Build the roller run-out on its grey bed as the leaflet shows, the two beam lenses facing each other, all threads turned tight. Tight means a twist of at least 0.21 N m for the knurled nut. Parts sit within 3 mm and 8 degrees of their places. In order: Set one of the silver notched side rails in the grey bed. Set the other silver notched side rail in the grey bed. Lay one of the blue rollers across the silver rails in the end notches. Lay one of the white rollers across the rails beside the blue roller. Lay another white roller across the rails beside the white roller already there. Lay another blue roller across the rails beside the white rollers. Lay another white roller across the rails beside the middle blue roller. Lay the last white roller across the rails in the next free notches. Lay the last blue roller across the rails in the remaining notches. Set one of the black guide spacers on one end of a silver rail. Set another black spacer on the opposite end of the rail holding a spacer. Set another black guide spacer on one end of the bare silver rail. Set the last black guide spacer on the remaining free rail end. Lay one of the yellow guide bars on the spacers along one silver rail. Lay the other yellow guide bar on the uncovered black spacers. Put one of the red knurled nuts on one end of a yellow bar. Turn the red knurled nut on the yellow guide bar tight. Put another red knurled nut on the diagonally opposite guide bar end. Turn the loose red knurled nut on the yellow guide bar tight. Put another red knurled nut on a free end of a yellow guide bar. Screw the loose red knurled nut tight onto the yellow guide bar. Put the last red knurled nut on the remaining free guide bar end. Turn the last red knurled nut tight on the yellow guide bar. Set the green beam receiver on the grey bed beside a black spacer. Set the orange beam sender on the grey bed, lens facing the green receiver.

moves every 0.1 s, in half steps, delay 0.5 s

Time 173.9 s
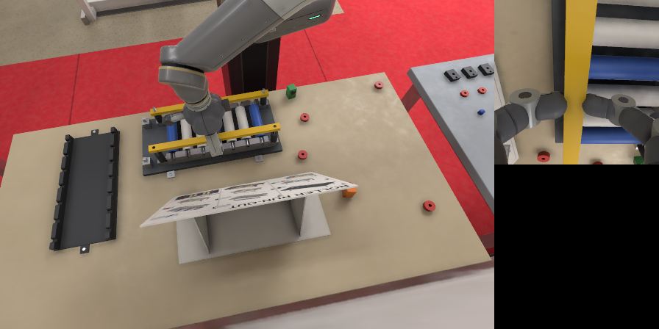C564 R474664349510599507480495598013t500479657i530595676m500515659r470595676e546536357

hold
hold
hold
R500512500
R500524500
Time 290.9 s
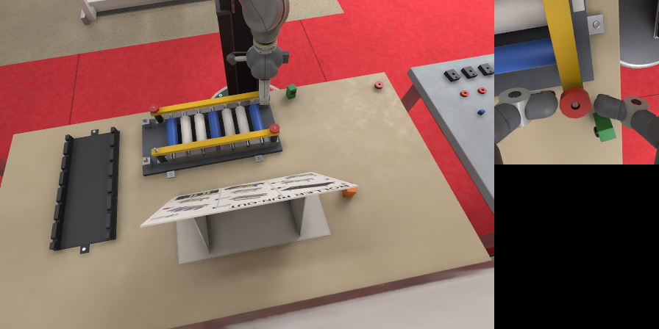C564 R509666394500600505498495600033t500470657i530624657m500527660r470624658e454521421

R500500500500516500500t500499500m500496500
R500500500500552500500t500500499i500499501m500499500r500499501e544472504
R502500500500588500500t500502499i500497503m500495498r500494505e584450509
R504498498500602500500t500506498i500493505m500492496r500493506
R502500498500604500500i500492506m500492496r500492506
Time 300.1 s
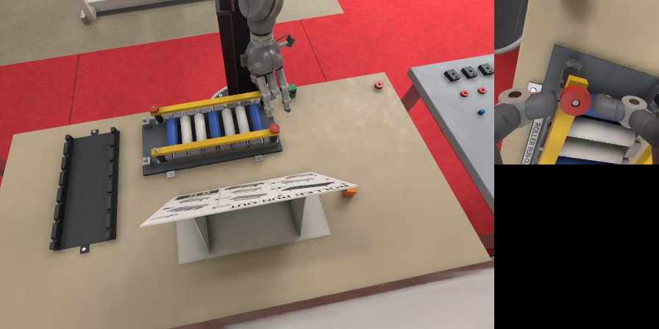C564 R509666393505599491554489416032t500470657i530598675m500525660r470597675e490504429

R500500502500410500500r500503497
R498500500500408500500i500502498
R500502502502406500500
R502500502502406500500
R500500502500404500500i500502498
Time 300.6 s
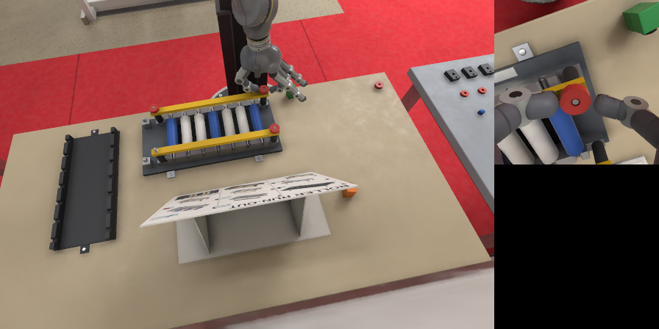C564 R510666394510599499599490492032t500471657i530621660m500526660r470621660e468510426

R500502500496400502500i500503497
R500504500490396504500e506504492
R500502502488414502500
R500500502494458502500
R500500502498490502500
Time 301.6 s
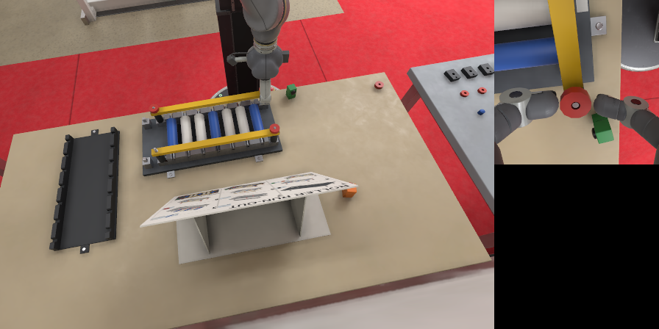C564 R509666395500600504496496600032t500471657i530622659m500526660r470624657e456520421

R500500500500516500500t500499500i500501499m500500499r500500501
R500500500500548500500t500501499i500496503m500496498r500497503e540474504
R500500500500584500500t500504497i500493506m500492496r500493506e564462506
R502498498500600500500t500506497i500492506m500491496r500493506
R502498498500602500500t500507497i500492506m500490496r500492506
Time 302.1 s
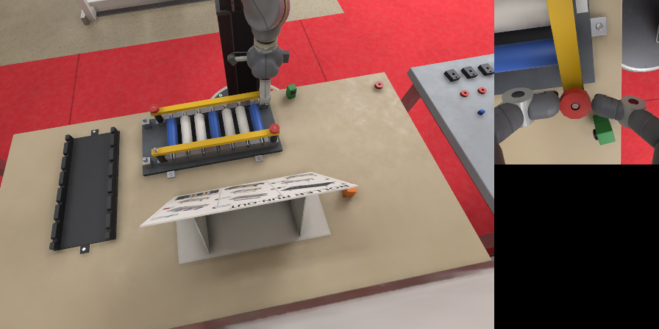C564 R509667394500600503499497600026t500473658i530623658m500523660r470624657e456519421

R500498498500602500500i500492506r500492506
R502498496500602500500i500492505r500492506
R500498496500604500500t500506498i500492505r500492505
R500498498500606500500i500492505r500492505
R500498498500606500500i500492505r500492505
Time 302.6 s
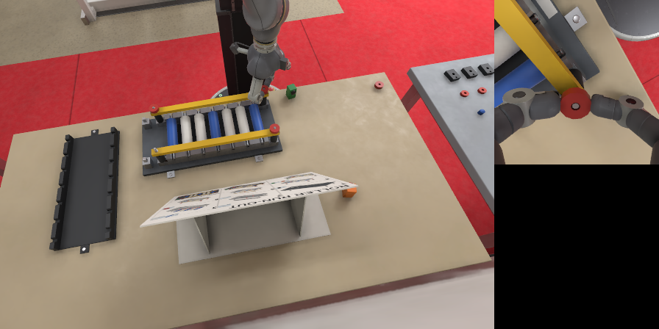C564 R509667394501600503553497584025t500474657i530618662m500522659r470619662e466513423

R500500496500608500500i500492505r500492505
R498500496500608500500i500491504r500493504
R498498498500606500500
R498498498500606500500
R498500498500608500500
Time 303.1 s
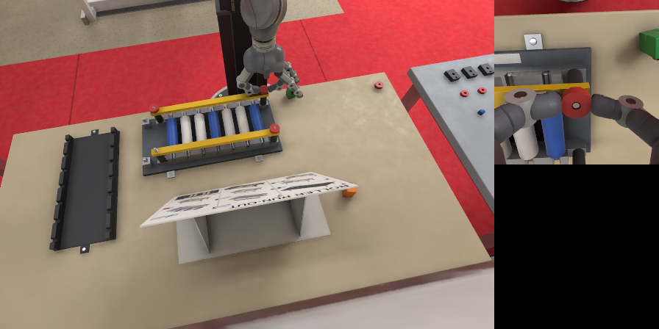C564 R509667394503600500600497500024t500475657i530606670m500522659r470607670e476509424

R498500498500608500500
R496498498502608500500
R496498500502606500500
R496500500500606500500i500500501m500492497r500499500
R498500500500574500500
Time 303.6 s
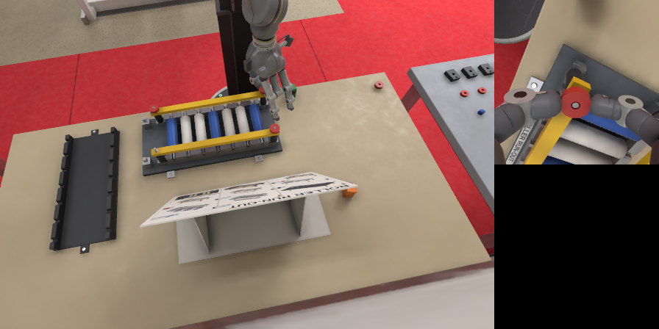C564 R509667394502600497551497414024t500475658i530595676m500521659r470599675e489505426

R498498500500530500500t500506497r500498500
Ri500499500r500497501
hold
Rt500505497m500494497
Rt500502499m500497499r500501500
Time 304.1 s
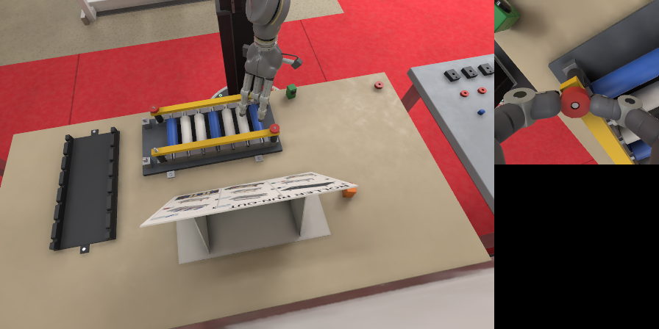C564 R509667394499600498452497412024t500474658i530595676m500521659r470598675e501504428

R498498500500494500500t500499500m500501500
R498498500498460502500t500498500m500502500
R498498500492416504500t500498500m500503500
R498498500490394504500t500497500m500504500
R500498500492390502500
R502500500496396500500
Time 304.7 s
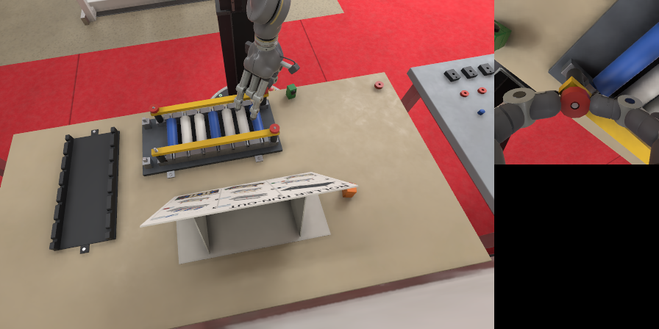C564 R509667394498600497440497420024t500474658i530594676m500521660r470595676e502504428

R500500500498402498500t500500499i500507497m500502500r500506496e422508491
R500500500500406498500t500501500i500518490r500516491
R500500500500406500500t500501500i500520489r500519488
R502502500500406500500i500519488r500516489
R502500502500408500500i500513490r500513490
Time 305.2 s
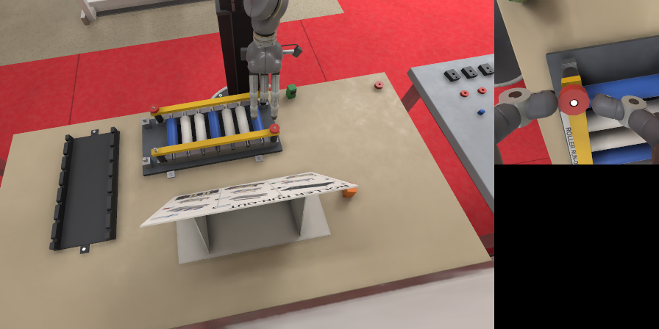C564 R509666393502599490521490403032t500470658i530594676m500526660r470596676e495503429

R500500502500408500500
R500500502502408500500i500505496r500506496e418538491
R502502500502408500500r500504497
R500500498500410498500i500505496
R500500502500408498500
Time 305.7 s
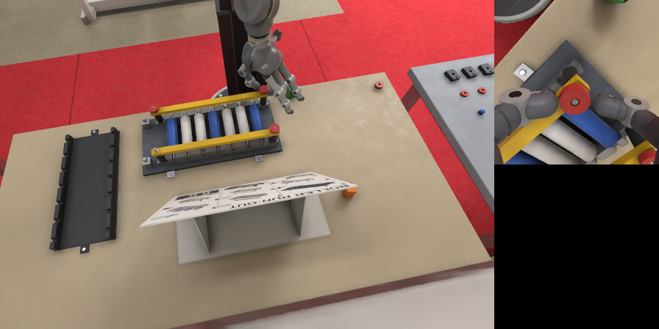C564 R510666393509599494586489450033t500470658i530616664m500527660r470614665e477506427

R500500502500406500500r500502498
R500502502500404500500
R500502502500402500500i500502498e485522483
R500502502494398502500
R500502502486400503500
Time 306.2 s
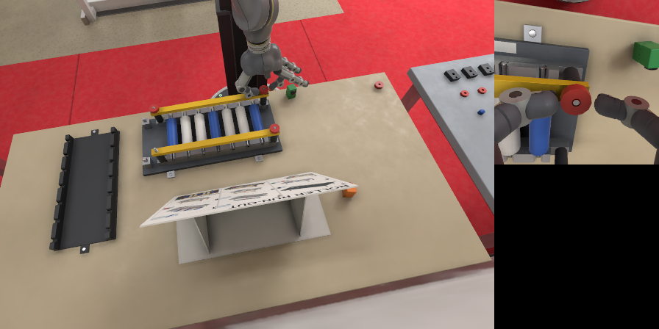C564 R510666394510599504593489536033t500471658i530624658m500527660r470624658e459515425

R502500502488434504500e512492500
R502500500496478502500
hold
hold
R500500502498504500500t500503500i500502498m500497500r500502498
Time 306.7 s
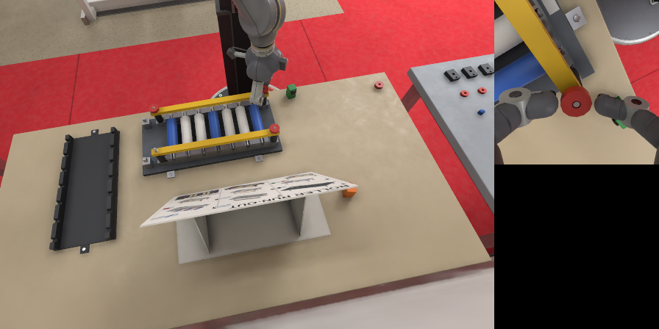C564 R509666394503600509525491596033t500471658i530623659m500527660r470623659e453521421

R500500502498508500500t500505500m500495500
R500500500498510500500m500495500
R500500500500516500500t500500499m500499500r500502498e512492502
R500500502500548500500t500501499i500501499m500497498r500501499e546472506
R500500500500584500500t500504498i500497502m500493496r500497502e562462508
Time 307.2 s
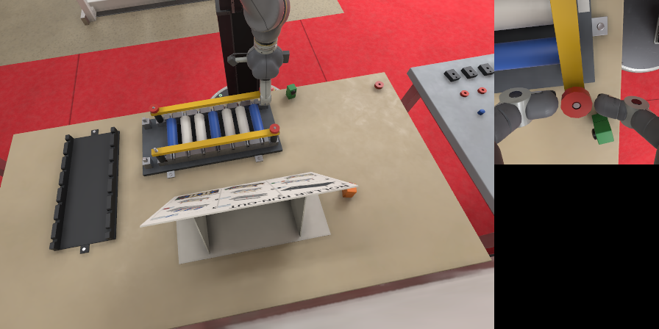C564 R509667394500600504496496600033t500471658i530623659m500527660r470623659e455520421

R502498498500600500500t500506497i500493505m500491495r500493505
R500498498500602500500i500492506m500493497r500492506
R498500498500604500500t500507498i500495504m500492498r500495504
R500498498500604500500t500506498i500498501r500498501
R500498498500602500500t500506498m500491497
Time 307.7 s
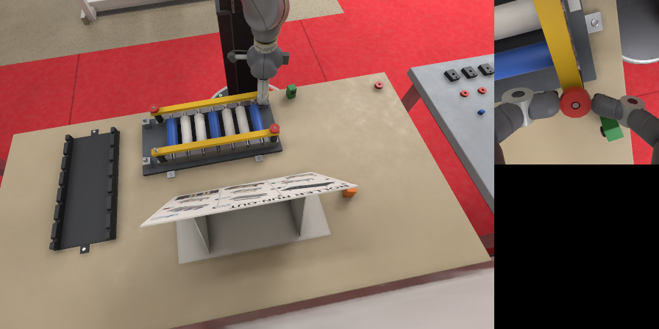C564 R509667394501600503517497598027t500473658i530622660m500523660r470622660e460517422

R498500498500600500500
R498500498500602500500i500503498r500502498
R500500498500606500500i500504497
R498500498500608500500t500505498m500492497
R498500498502606500500
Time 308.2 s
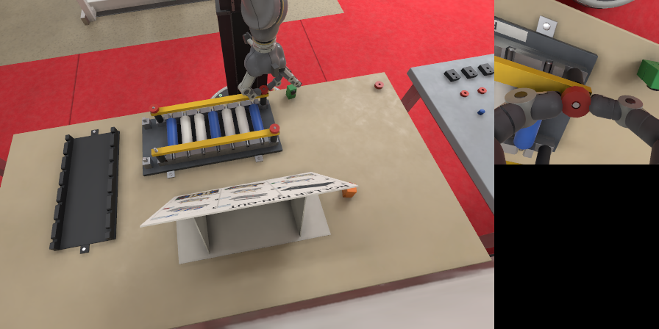C564 R510667394503600501592497539023t500475657i530608670m500521659r470608670e471511424

R498500498502608500500i500505497m500493497
R498500498500608500500
R498500500500606500500t500505498m500493498
R498500500500606500500
R498500500500608500500
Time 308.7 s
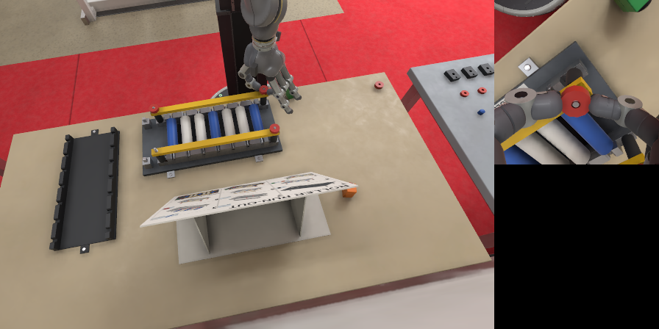C564 R509667394502600498582497443023t500475658i530603673m500521659r470602674e484507425

R498500500500606500500e532498503
R498500500500578500500t500505498m500495498
R498500500502534500500
Rt500504498
Rm500496498
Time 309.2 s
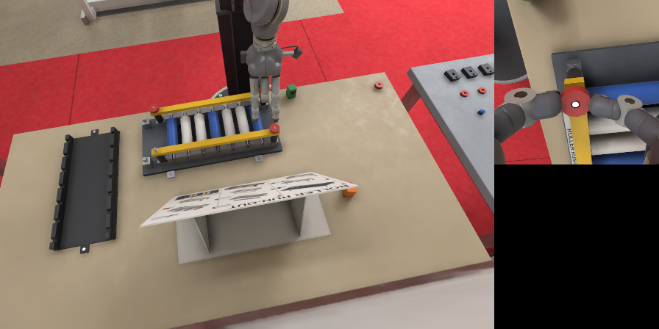C564 R509667394500600497493497400023t500475658i530607671m500521660r470602674e496505427

R498500498500498500500r500506497
R500500498500496500500t500502499m500498499r500503498
R500500500500494500500t500501500m500501500r500499500
R500498500498466502500t500499500m500502500r500496503
R500498498494420504500t500497500m500503500r500499501
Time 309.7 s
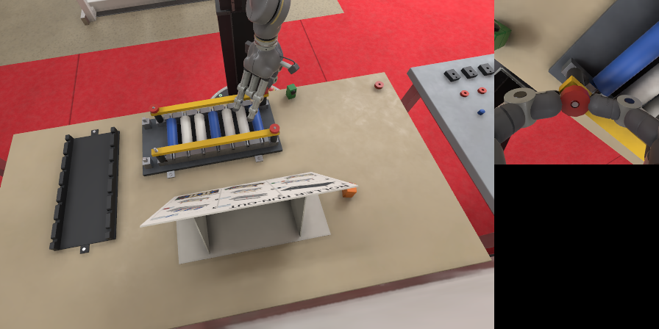C564 R509666394498600498440497420023t500474658i530608670m500521660r470602674e501504428

R498500500490392504500t500496500m500504500
R498500502490388502500i500502499m500504500r500502499
R500500500494392500500t500498499i500503498r500503498
R500500500500400500500t500500499i500508494r500510494
R502500500502404500500t500501500i500506495m500501500r500508495
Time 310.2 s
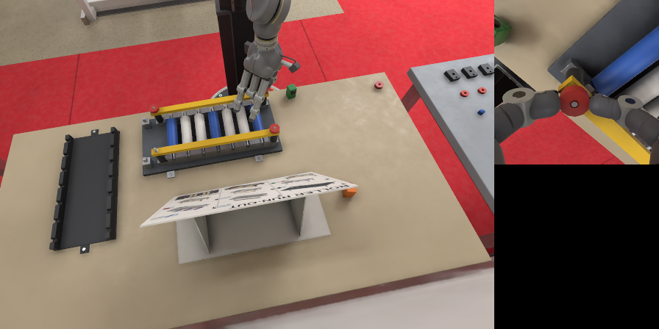C564 R509666394498600496449496414026t500473659i530608670m500522660r470602673e501504428

R500500500500406498500i500506496r500513491
R500500502500406498500t500501500i500513490
R500500502500408500500r500507494
R502500500500410500500i500509492r500505496
R502502500500410500500i500505496r500505496e420536489
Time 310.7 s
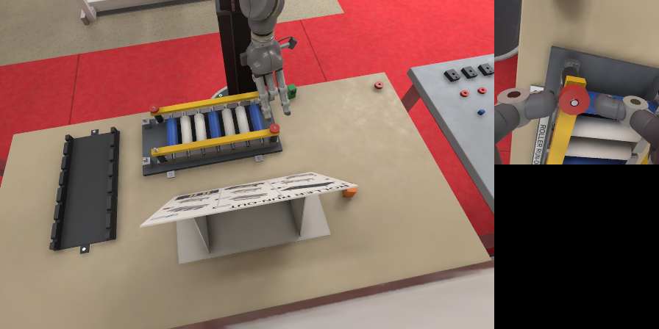C564 R509666393504599491545490411034t500469658i530610669m500526660r470606672e491504428

R500502502502410500500i500505496
R500500500500412498500r500505495
R502500500500410498500i500503497r500504496
R502500502500410500500r500504496
R500500502500408500500r500503497
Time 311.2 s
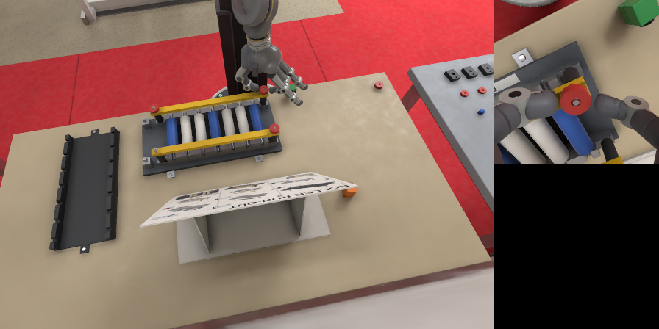C564 R510666394510599498598490481033t500470658i530621661m500527660r470617664e470509426

R500500502500404500500
R500502502496400502500e496514488
R500504502488396504500r500503497
R500502502488422504500r500503497
R500500500494466502500r500503497
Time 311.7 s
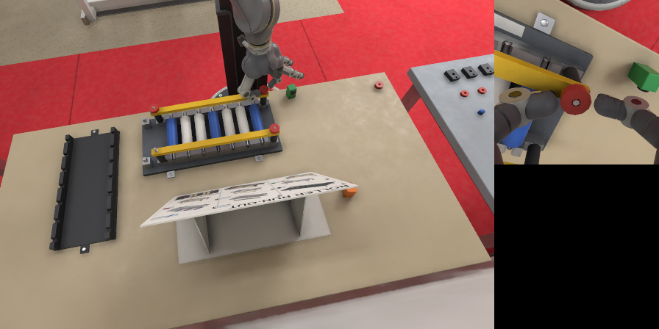C564 R510666394509599507577489562033t500470658i530624657m500527660r470620661e455518423

R500500500r500503497
Rr500504496
Rt500501500m500499500r500509492
R500500500500502500500t500505500m500495500r500509492
R500500500498506500500
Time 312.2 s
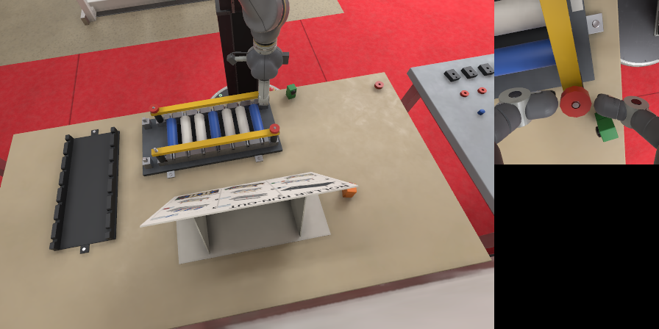C564 R509666394500600505499495600033t500470658i530624657m500527660r470617663e455520421

R500500500498510500500t500504500m500495500
R500500500498510500500t500499500m500499500
R500500500500534500500t500501499i500498502m500496498r500504497e524484501
R500502502500576500500t500504497i500493506m500492496r500499500e568460505
R502500498500600500500t500506497i500493506m500490495r500495504e580458509
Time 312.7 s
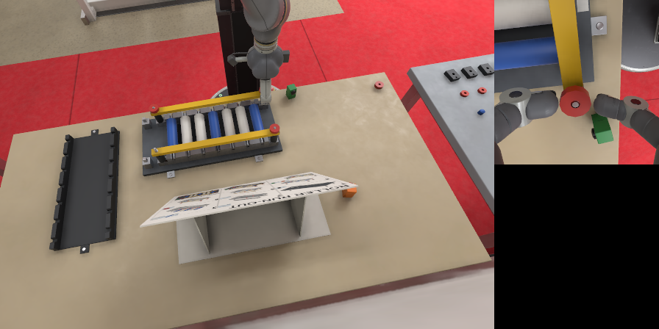C564 R509666394500600504497496600031t500471658i530624657m500526660r470619662e455520421

R502498498500604500500i500492506r500492506
R500498498500604500500t500507498i500492506m500490497r500492506
R500498498500606500500i500492506m500490496r500492506
R500498498500606500500i500492505r500492505
R500500498500606500500i500492505r500492505
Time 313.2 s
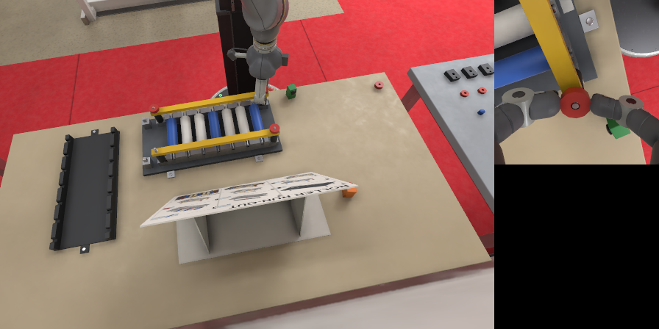C564 R509667394501600503529497596025t500473657i530622659m500522659r470621661e463515422

R500500498502606500500t500505498i500492505m500491496
R498498498502608500500i500492505r500494503
R498500498500608500500i500493504
R498500498500606500500i500496502m500492497r500496502
R498498498500606500500i500498501r500496502
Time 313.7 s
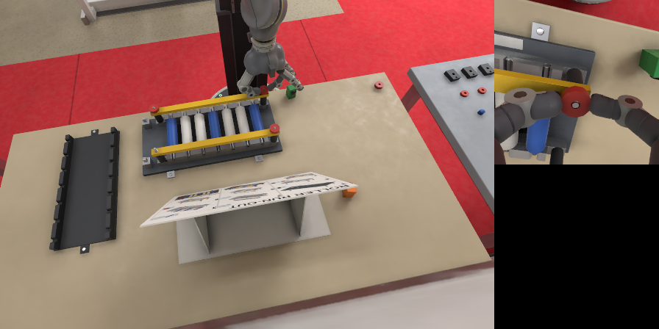C564 R510667394503600500597497525023t500475658i530610668m500521660r470609669e476509424

R498500498500606500500t500504498i500498501r500496502
R498500498500606500500
R498500500502608500500m500493497r500497501
R498500500502608500500i500499500
R498500500500606500500
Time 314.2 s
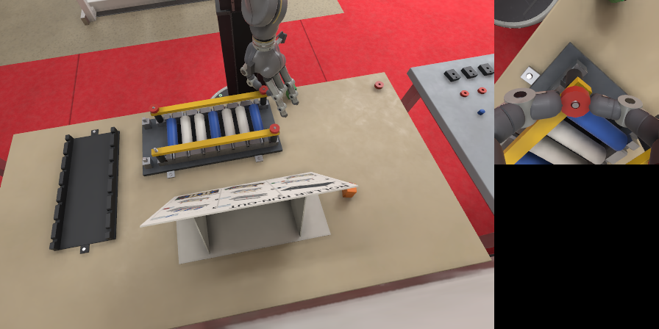C564 R509667394502600498570497429024t500474658i530599675m500521660r470600674e488506426

R498500500500580500500i500499500m500494497
R498498500500538500500i500498501
hold
hold
R498498500500496500500t500504498m500496498
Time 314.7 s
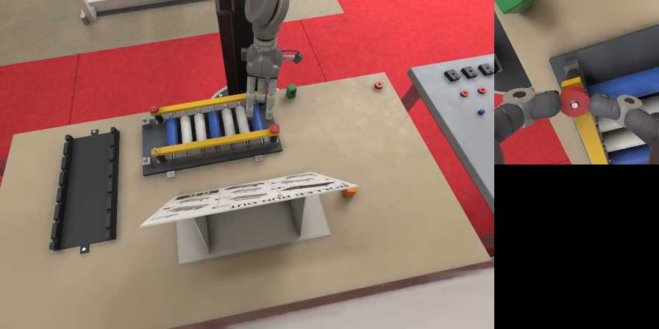C564 R509667394500600498474498403024t500474658i530597676m500521660r470595676e500505427

R498498500500486502500t500501499m500498499
R498498500496446504500t500499500i500501500m500501500
R500498500492406504500t500498500m500502500
R500498500490390502500t500497500m500504500
R500498500492390500500t500497500m500504500
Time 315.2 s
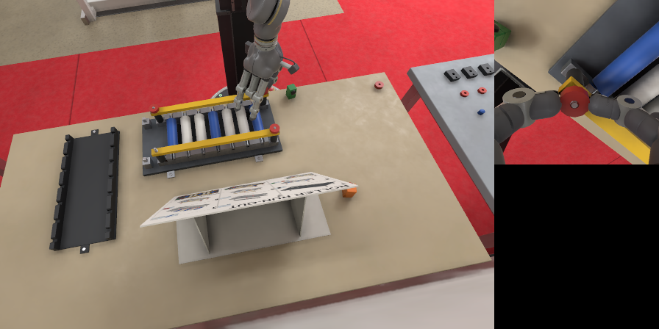C564 R509667394499600498440497420024t500474658i530595676m500521660r470595676e504504428

R500498500496394500500t500497500
R502500500498400500500t500499500i500508495m500503500r500508496
R502500500500402498500t500501500i500518489r500517491e410514489
R500500500502402498500i500520487r500517490
R500500500502398500500i500516489r500516489
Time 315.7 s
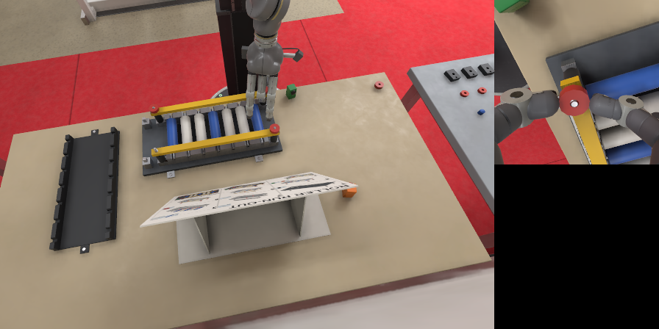C564 R509666393500600491495491400029t500471658i530596676m500523660r470595676e501503429

R500500500500404500500i500512491r500514489
R502500500500406498500i500508494r500511492
R502502502500406498500i500505496r500507495e426534489
R500502502500406500500i500502498
R500500502500408500500r500501499
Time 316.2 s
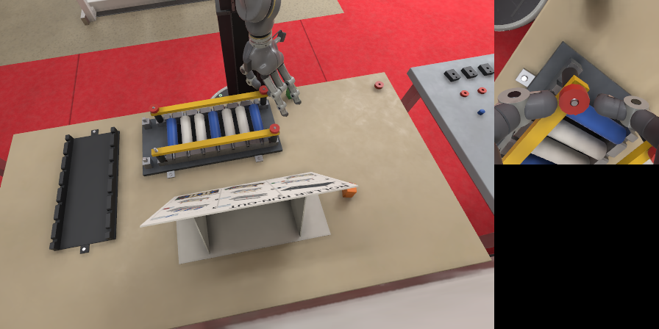C564 R510666393508599494580490441034t500470658i530611667m500527660r470609669e481505427

R502500502500408500500i500502498e456532488
R500500500500406500500
R498500502500402500500r500502498
R500502502498400502500
R502502502490396504500
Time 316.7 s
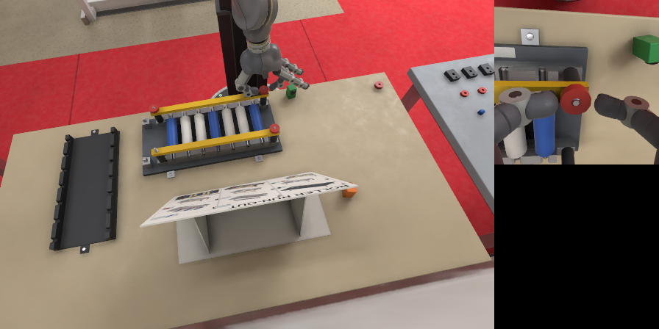C564 R510666394510599503595489529033t500470658i530623658m500527660r470624657e462513425

R500502502488418504500
R500500502494462502500
R500500500
hold
hold
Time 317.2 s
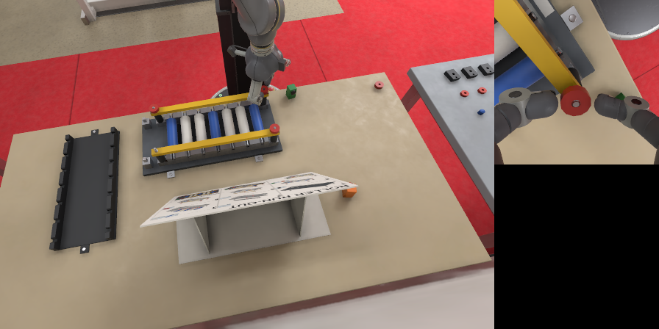C564 R509666394504600509533490594033t500470658i530623659m500527660r470623659e455520421

R500500500498504500500t500505500i500502498m500495500r500502498
R500500500496508500500
R500500500498510500500m500495500
R500500500500516500500t500500499m500499499
R500502500500550500500t500502498i500499500m500495497r500499500e538478503
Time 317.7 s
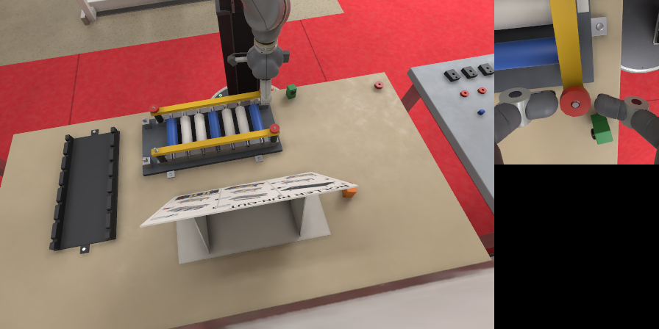C564 R509666394500600504496496600033t500470658i530623659m500527660r470623659e457519421

R500500500500584500500t500505497i500496503m500491495r500496504e562466506
R504498498500600500500i500493506m500491496r500493506
R502498498500602500500t500506498i500494504m500491497r500493505
R498500498500602500500t500507498i500495503r500493505
R500500498500602500500i500496503r500493505
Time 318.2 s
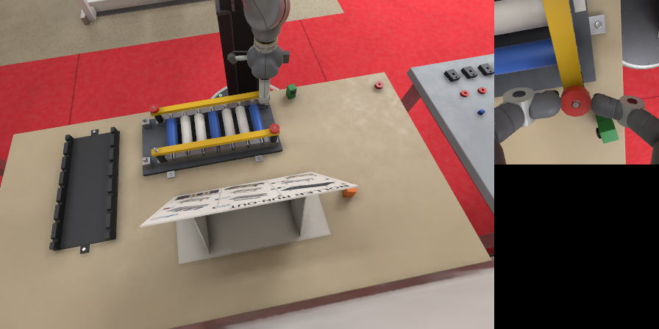C564 R509667394500600503510497599027t500473658i530622660m500523660r470622660e462516422

R500500498500604500500i500492505m500491497r500493505
R500500498500606500500i500493504
R500500498500608500500i500497502r500498501
R500500498500606500500t500505498i500497502r500501499
R498500498500606500500i500497502m500492497
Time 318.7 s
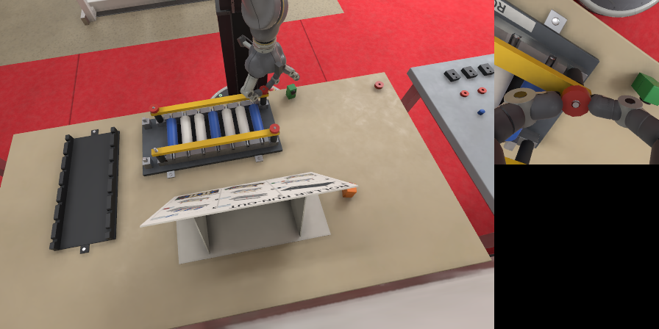C564 R510667394502600502582497557023t500475657i530611668m500521659r470612667e471511423

R498500498500608500500i500499500m500493498r500498501
R498500498500608500500r500496502
R498500500500606500500t500505498i500499500
R498500500502606500500t500504498i500496502m500494498r500496502
R498500500502606500500i500495502r500496502
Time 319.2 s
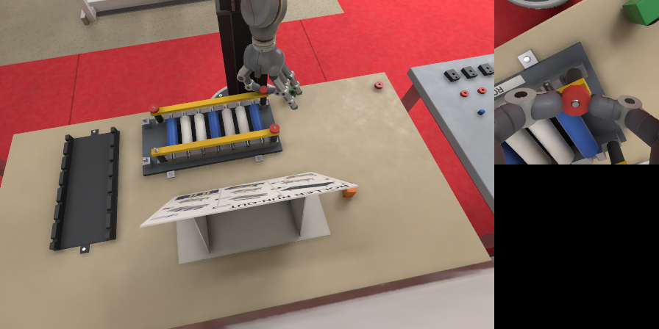C564 R509667394503600499592497460022t500475658i530605672m500521659r470606671e483507425

R498500500500606500500i500496502r500496502
R500500500500606500500i500496501m500495498r500496502
R500500500500574500500i500496501
R498500500500528500500r500497501
R498500498500504500500t500504498
